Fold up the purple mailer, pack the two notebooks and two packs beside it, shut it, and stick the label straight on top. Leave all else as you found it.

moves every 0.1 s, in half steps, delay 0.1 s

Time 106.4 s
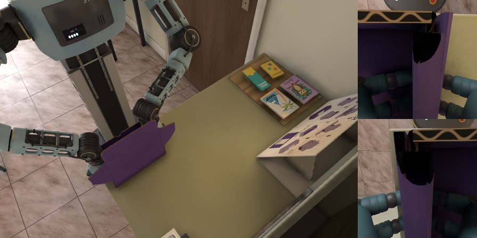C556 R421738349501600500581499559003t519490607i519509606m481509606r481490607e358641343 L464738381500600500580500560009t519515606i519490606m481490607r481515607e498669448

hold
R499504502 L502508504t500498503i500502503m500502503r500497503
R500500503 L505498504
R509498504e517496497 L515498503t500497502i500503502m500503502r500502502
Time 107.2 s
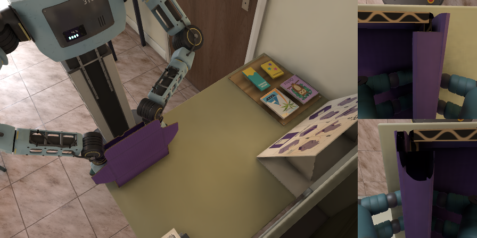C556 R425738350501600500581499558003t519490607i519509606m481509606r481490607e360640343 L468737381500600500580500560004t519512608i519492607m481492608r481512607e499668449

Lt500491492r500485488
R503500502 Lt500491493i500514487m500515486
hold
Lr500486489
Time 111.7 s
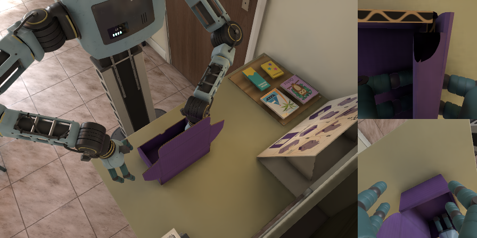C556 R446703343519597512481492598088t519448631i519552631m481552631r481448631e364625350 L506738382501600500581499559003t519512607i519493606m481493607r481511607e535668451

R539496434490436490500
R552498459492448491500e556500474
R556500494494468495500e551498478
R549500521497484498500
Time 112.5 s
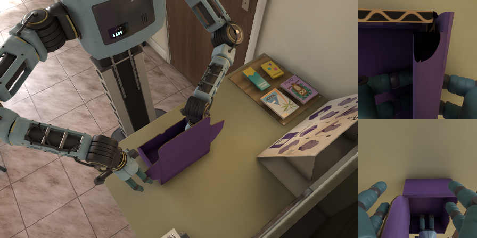C556 R455702336520597515442500581088t519448631i519552631m481552631r481448631e374625346 L506738382501600500581500559003t519512607i519493606m481493607r481511607e535668451

R476508559487500491500
R493510564479498485500
R514508562474492478500r500504500
R531508555473484475500r500505501
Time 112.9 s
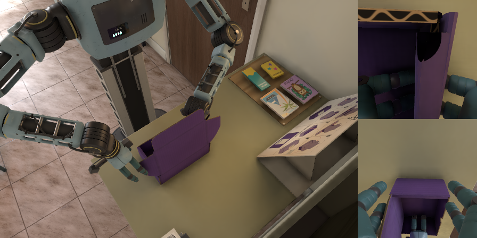C556 R451703344524597509442507581088t519448631i519552631m481552631r481444630e366625349 L506738382501600500581500559003t519512607i519493606m481492607r481511607e536668451

R526528539475476477500r500506501
R512552521480470480500r500506501
R499572512488474486500
R493580510r500504501e512520497
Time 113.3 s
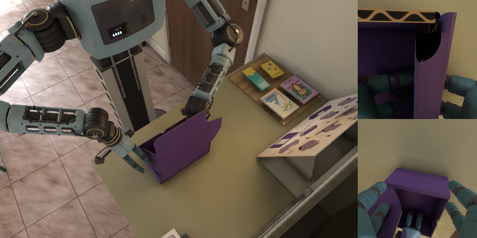C556 R454707351536593498436526573088t519448631i519552631m481552631r481447631e364628351 L506738382500600500581500559003t519512607i519493606m481492607r481511607e536668451

R496562509
hold
hold
hold
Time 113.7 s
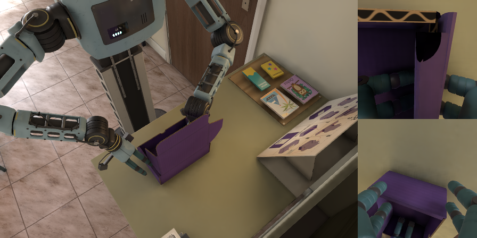C556 R453717352539592499433530568088t519448631i519552631m481552631r481451632e365630350 L506738382500600500581500559003t519512607i519493606m481492607r481511607e535668451

Rr500499500
Rr500498500
R503500500
R511502495500504500500r500497500
R517506490500510500500
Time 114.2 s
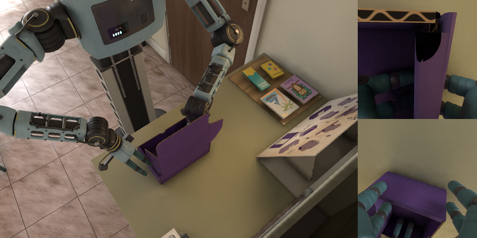C556 R453718352539592499432530567088t519448631i519552631m481552631r481450632e365630350 L506738382500600500581500559003t519512607i519493606m481492607r481511607e535668451

R517510490499512502500r500497499
R511512495499510502500
R503516502r500497499
R500518507
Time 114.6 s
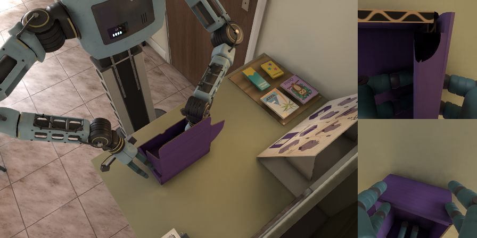C556 R455719350539592497436530571088t519448631i519552631m481552631r481449631e367631349 L506738382500600500581500559003t519512607i519493606m481493607r481511607e535668451

R498516506
hold
R499510504
Rr500503501
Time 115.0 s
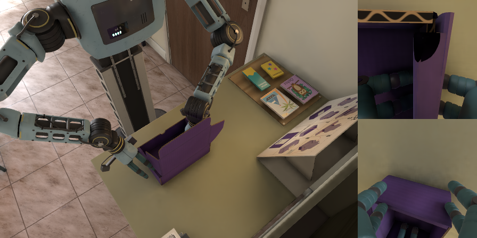C556 R455720351540592496437531571088t519448631i519552631m481552631r481444630e367632349 L506738382501600500580500559003t519512607i519493606m481493607r481511607e535668451

Rr500504501
Rr500505502
Rr500506502 Lt500493495i500511491m500511491r500488491
R502510501m500501499r500507502 L500512503t500498498i500504497m500504497r500496497
R502512501r500508502 L500508503t500501500i500499500m500499500r500501500
Rm500502499r500509502 L500496503t500503500i500497500m500497500r500503500
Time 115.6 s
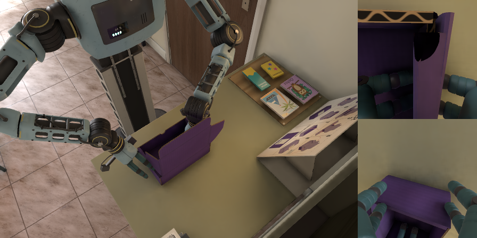C556 R455721351540591495437531571088t519448631i519552631m481551631r481443630e367632349 L506738382501600500580499559003t519512607i519493607m481492607r481512607e535668451

Rr500510502 L500478503t500505500i500495500m500495500r500505500
Rm500502500r500511503 L499444504t500515504i500481503m500481503r500515504
R499512502r500512503 L498406506t500525516i500467517m500468517r500528518
L496382509t500531523i500464523m500465523r500534523
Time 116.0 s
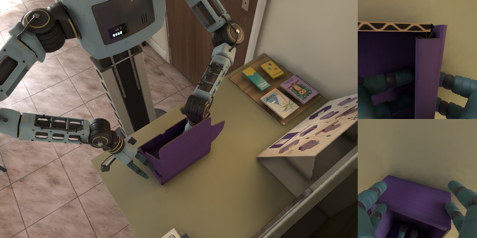C556 R455721351541591495437532571088t519448631i519552631m481552630r481444630e367632350 L505735383500600500581500559016t519519608i519486608m481486608r481518608e536667451

Rr500513503 L494374518500502500500t500538518i500458519m500459519r500541518
Rr500514503 L513382537500514500500i500473510m500473510
Rm500500501r500515503 L535400560502532501500r500517502
Rr500516503 L568434580503550500500t500505500i500492500m500492500
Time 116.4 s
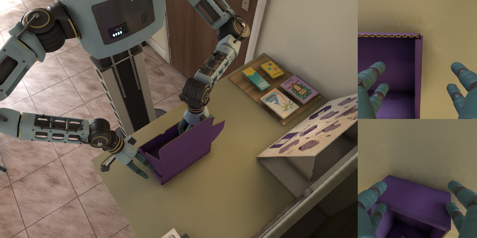C556 R455721351541591495437533571088t519448631i519552631m481553631r481444630e367632350 L506714386500600499583500556108t519563631i519439632m481440632r481563631e544661455

Rm500499500r500517503 L595466590503562500500t500502500
Rm500499500r500518503 L615490587503570500500
L628500579502574501500
Rm500499500r500519503 L639506567502574501500
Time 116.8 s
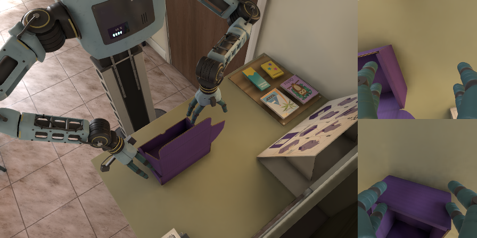C556 R455721351542591495437533571088t519448631i519552631m481553631r481444630e366632350 L518708398500600499595500531112t519566631i519434631m481435631r481566631e552656467

Rr500520503 L645510557500574500500
Rm500498500 L652512547501574498500
Rr500521503 L656514540501574498500
Rr500521503 L659514537501574498500
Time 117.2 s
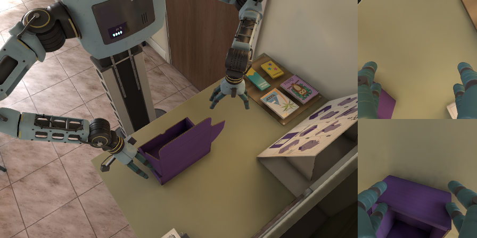C556 R455721351542591495438533571088t519448631i519552631m481553631r481445630e366632350 L540709407499600500600501490112t519566631i519434631m481434631r481566631e557647482

R498512503r500522502 L660514536500576497500
L658516534498576499500
Rr500523502 L658516534498576499500
L658516534500574497500
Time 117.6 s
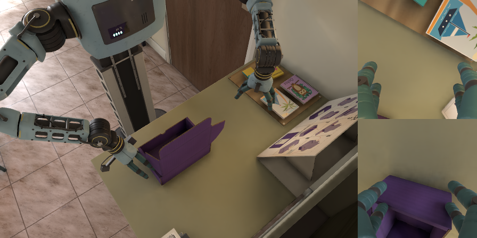C556 R455721351542591494438533571088t519448631i519552631m481552631r481445631e366632350 L566712413499600500587501451112t519566631i519434631m481434631r481566631e558643488

Rr500523502 L651514534500570497500e505490479
Rr500524502 L608510525500552497500
L562504513
Rr500525502
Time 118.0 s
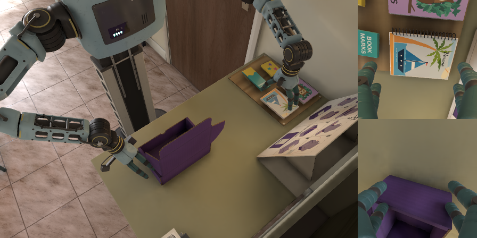C556 R455721351542591494438533571088t519448631i519552631m481552631r481446631e366632350 L590714418499600500563501422112t519566631i519434631m481434631r481566631e559641486

Rm500498501
L500500500
Rr500526502
hold
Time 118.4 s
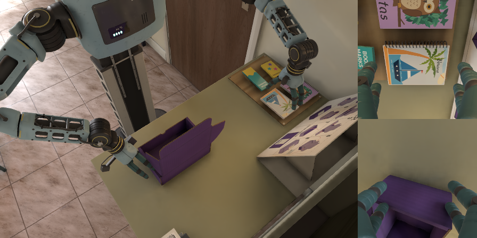C556 R455721351542591494438533571088t519448631i519552631m481552631r481446631e366632350 L593714419500600500558500419112t519566631i519434631m481434631r481566631e559641485

hold
Rr500526501 L498500499
Rr500527501 L497502498
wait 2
Rm500498500r500527501
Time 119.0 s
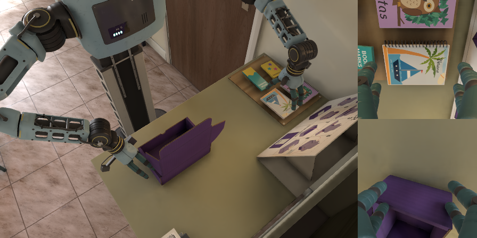C556 R455721351542591494438533571088t519448631i519552631m481552631r481447631e366632350 L593714419500600500558500419112t519566631i519434631m481434631r481566631e559641485

Rr500528501 L497498500
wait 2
Lt500501499i500499499m500498499r500502499
Rm500499500 Lt500509495i500491495m500491495r500509495
Rr500529501 Lt500519489i500481489m500480489r500520489
Lt500524484i500475484m500475484r500525484
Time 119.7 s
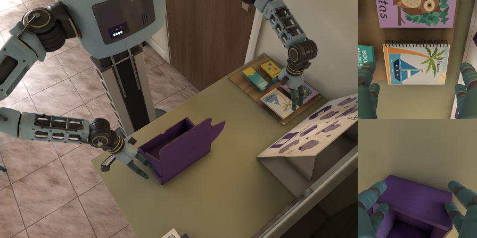C556 R455721351542591494438533571088t519448631i519552631m481552631r481447631e366632350 L592714419500600500558500419112t519571629i519430629m481430629r481570629e559641485

Lt500520486i500479485m500479485r500521485
hold
Rr500530501
hold
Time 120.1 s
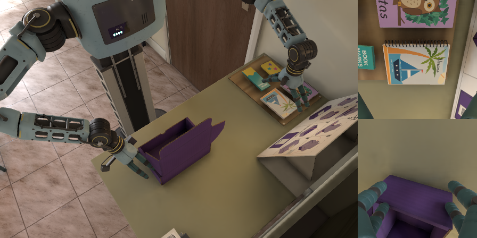C556 R455721350542591494438533571088t519448631i519552631m481552631r481447631e366632350 L592714419500600500558500419112t519594613i519407614m481407614r481593614e559641485

Rr500530500
L498506499t500486509i500513509m500513509r500487509
L495516496i500513509
L494528495i500513508m500513508r500487508
L494532495500498500500t500501499i500502501m500503501r500498501
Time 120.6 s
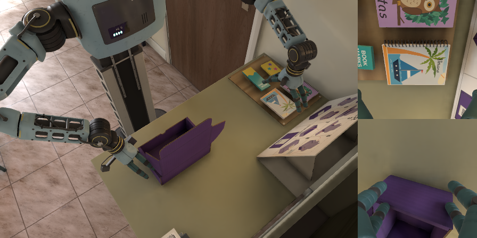C556 R455720350542591494438533571088t519448631i519552631m481552631r481448631e366632350 L592715418500600500558500419112t519585620i519414619m481414619r481586619e559641485

L494532495t500492504i500515507m500515507r500485507
Rr500530500 L495532496t500498501i500503501m500503501r500494503
L497530498t500487506i500517508m500517508r500480509
L498530499t500501500i500497499m500497499r500504498
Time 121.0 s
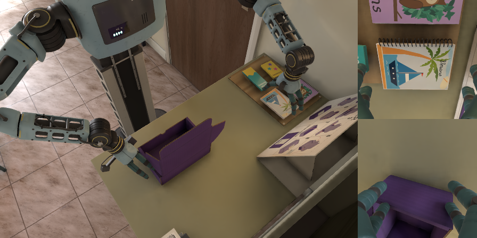C556 R455720350542591494438533571088t519448631i519552631m481552631r481448631e366632350 L592720418500600500559500419112t519578623i519424625m481425625r481574626e558643483

L498532499
L498536499
L497534500
hold
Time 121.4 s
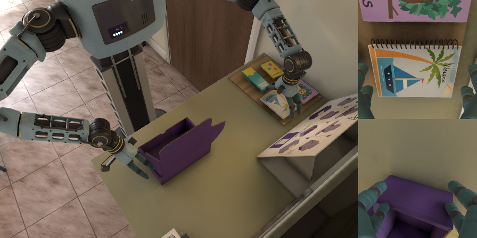C556 R455720350542591494438533571088t519448631i519552631m481552631r481448631e366632350 L592726417500600500559500419112t519578624i519423624m481423624r481576625e558646481

hold
hold
hold
hold
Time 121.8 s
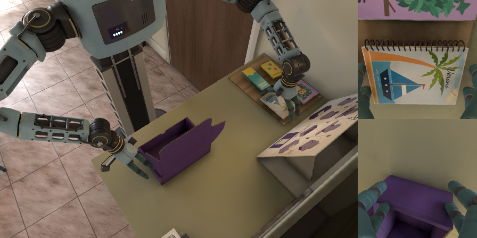C556 R455720350542591494438533571088t519448631i519552631m481552631r481448631e366632350 L591729417500600500559500419112t519579624i519422624m481422624r481578624e557647481

L500498500t500487507i500512507m500512507r500488507
Lt500496502i500506503m500504502r500496502
L500496500t500495503i500505503m500504503r500496503
L500494500i500502501
L497482500t500495502i500508503m500507503r500493503
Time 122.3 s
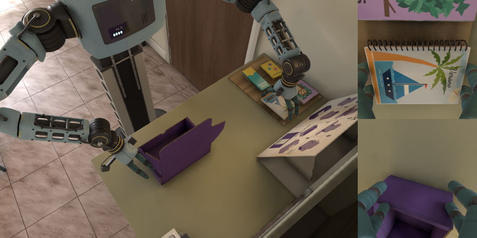C556 R455720350542591494438533571088t519448631i519552631m481552631r481448631e366632350 L591728417500600500559500419112t519573627i519427627m481427627r481574627e557647481

L496464499t500492503i500513505m500512505r500488505
L489430495t500492503i500514505m500514505r500486505
Rr500530500 L477400488500498500500
L449396482500484500500
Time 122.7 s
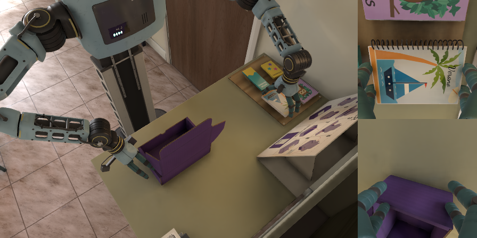C556 R455720350542591494438533571088t519448631i519552631m481552631r481448631e366632350 L591722417500600500559500419112t519570628i519430628m481429628r481571628e558645482

L417408478500468500500
L386440476502450501500
L367468475502436501500
L355488475500430503500
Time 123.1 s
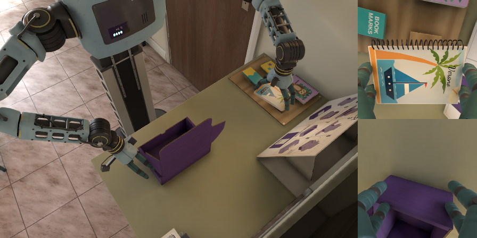C556 R455720350542591494438533571088t519448631i519552631m481552631r481448631e366632350 L578708414501600499573499431112t519570628i519430628m481429628r481571628e559640487

L350496474500426503500e497514488
Rm500498499 L347498475499426502500e495520479
L346500474500426503500e493526465
L346500469500426503500
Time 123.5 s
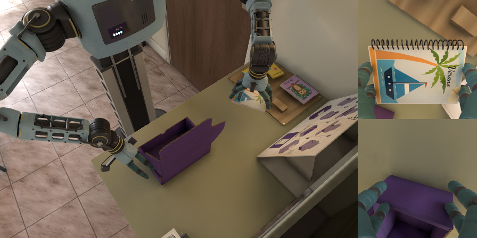C556 R455720350542591494438533571088t519448631i519552631m481551631r481448631e366632350 L555707409501600500594499465112t519570628i519430628m481429628r481571628e559642486

L344502462500426503500
Rm500500501 L347500452500428500500
L349500441500430500500
Rm500501501 L353498429499434502500
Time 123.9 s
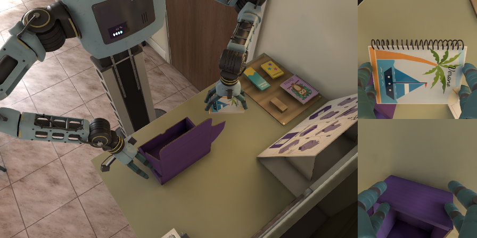C556 R455720350542591494438533571088t519448631i519552631m481551630r481448631e366632350 L530708403501600500600499505112t519570628i519430628m481429628r481571628e556649477

L359500419499438502500
L364498408499442502500
Rr500530501 L368498403499446502500
L376500402499454502500
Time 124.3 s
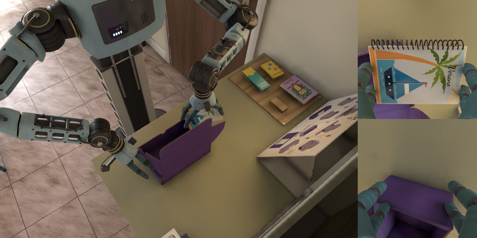C556 R455720350542591494438533571088t519448631i519552631m481552631r481448631e366632350 L508708390501600500592499539112t519570628i519430628m481429628r481571628e548658458

L385504403499462502500
Rm500501500 L399510408497474500500
L414514414
L442512440497494500500
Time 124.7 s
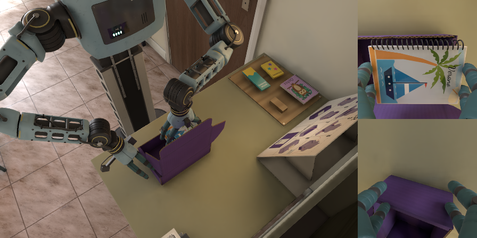C556 R455720350542591494438533571088t519448631i519552631m481552631r481448631e366632350 L490709374500600501582499557112t519570628i519430628m481429628r481571628e533661440

hold
hold
hold
hold
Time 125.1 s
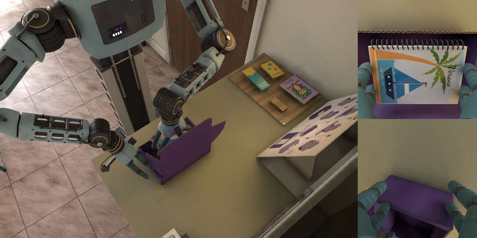C556 R455720350542591494438533571088t519448631i519552631m481552631r481448631e366632350 L484710369500600500581500558112t519570628i519430628m481429628r481571628e525660433

hold
Rr500529500
hold
L502500501
L503500502
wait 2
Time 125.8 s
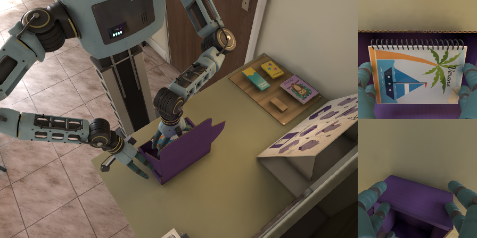C556 R455720350542590494438533571088t519448631i519552631m481552631r481448631e366632350 L485710368500600500582500558112t519570628i519430628m481429628r481571628e525660433

hold
L505518496
L507540490
L507564490
L506580495
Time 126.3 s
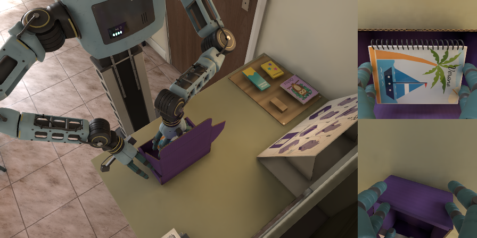C556 R455720350542591494438533571088t519448631i519552631m481552631r481448631e366632350 L485712368500600500582500558112t519570628i519430628m481429628r481571628e525661433

Rr500528500 L504586498
L503584500
L502568501
L502548501
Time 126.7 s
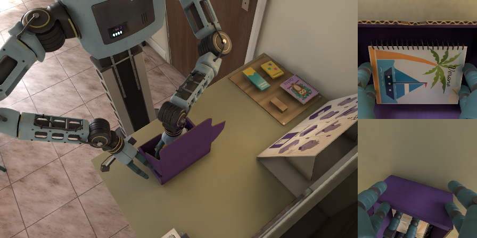C556 R455720350542590494438533571088t519448631i519552631m481552631r481448631e366632350 L486726367500600500582500558112t519570628i519430628m481429628r481571628e522664434

L502528501
hold
hold
hold
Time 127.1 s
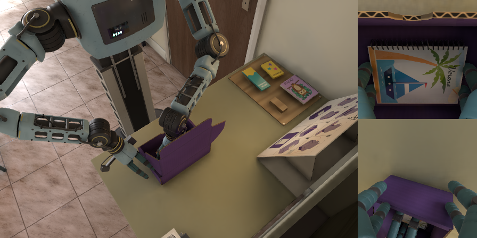C556 R455720350542590494438533571088t519448631i519552631m481552631r481448631e366632350 L486732367500600500582500558112t519570628i519430628m481429628r481571628e520665434

hold
Lt500497501i500506502m500506502r500494502
L500496500t500499500i500501500m500499500r500501500
Rr500527500 L499484502t500502499i500498499m500498499r500502499e511492495
L499464502t500504497i500496497m500496497r500504497
